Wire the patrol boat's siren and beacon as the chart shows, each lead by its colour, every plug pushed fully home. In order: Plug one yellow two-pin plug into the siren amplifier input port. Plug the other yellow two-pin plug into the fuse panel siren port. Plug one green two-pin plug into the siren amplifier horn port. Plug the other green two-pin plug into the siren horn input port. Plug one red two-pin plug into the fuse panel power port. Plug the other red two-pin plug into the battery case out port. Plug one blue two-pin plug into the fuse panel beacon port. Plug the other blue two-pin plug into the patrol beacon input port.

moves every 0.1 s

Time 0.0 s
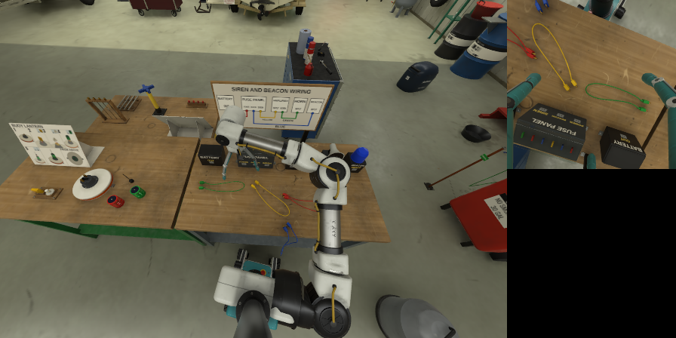C558 R485673364500600500403500522175t500404700i583548700m417548700e563614316

R499499499
R499500499
Re500499501
Re500497502
R498500499e501494502
Re502492503
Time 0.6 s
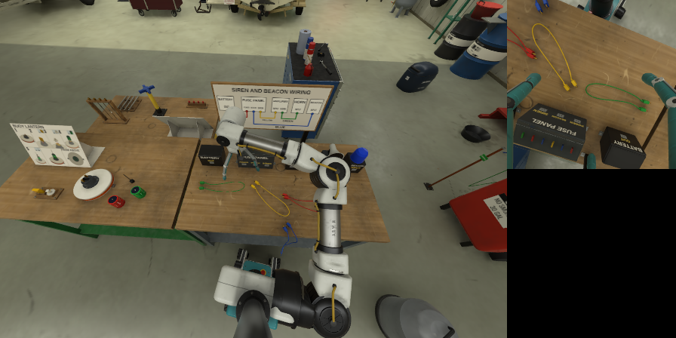C558 R486675364500600500403500522175t500404700i583548700m417548700e563614317

Re503490503
Re503489504
Re503488504
Re503487504
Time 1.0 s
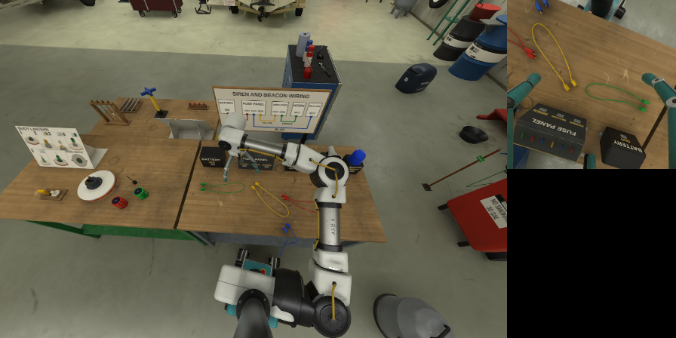C558 R486682365500600500403500522175t500404700i583548700m417548700e564618319

Re503487504
Re503487504
R499499499e503487504
Re503487504
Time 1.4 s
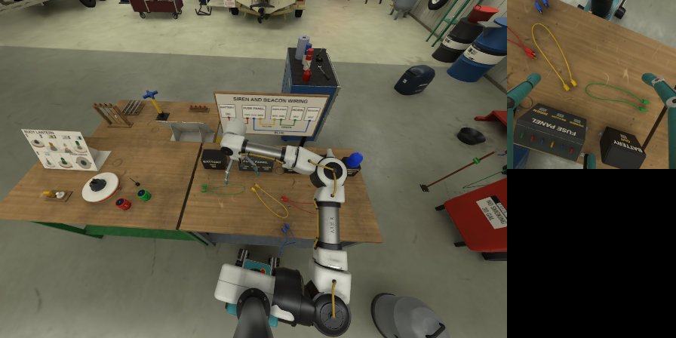C558 R486690366500600500403500522175t500404700i583548700m417548700e566621321

Re502489503
Re501491503
R499499499
R498498499
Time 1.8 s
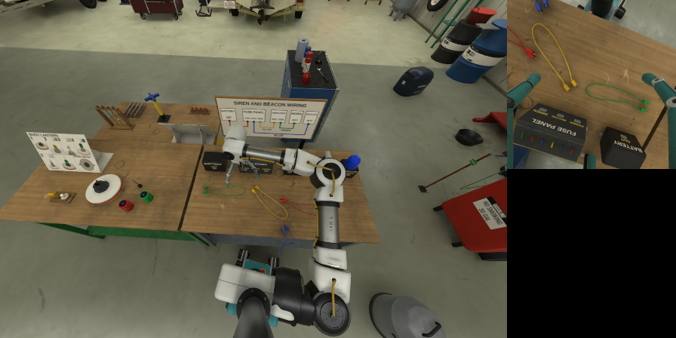C558 R486697366500600500403500522175t500404700i583548700m417548700e566624322

hold
hold
hold
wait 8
R500504500t500503500i498499500m502499500
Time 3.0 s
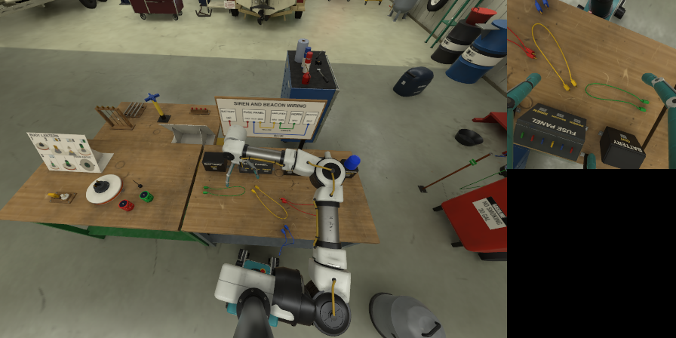C558 R486697366500600500403500522175t500404700i583548700m417548700e566624322

R502510501t500508500i493496500m507496500
R503513502t500512500i490494500m510494500
R503513502t500511500i490495500m510495500
Rt500511500i491495500m509495500
